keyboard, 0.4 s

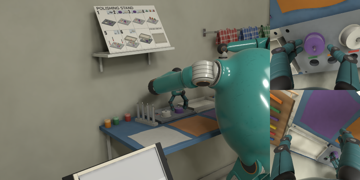R 561 377 1726, 0 100 -1, -39 -1 -92, 126, tips 0 -75 146, 12 74 147, -12 74 147. L 256 509 1696, 1 100 -1, -95 1 -31, 67, tips 0 43 145, 12 -41 146, -12 -42 146. Base. Camera 558, -2 21 98, 100 7 0

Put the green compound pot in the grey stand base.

L> a2 r25
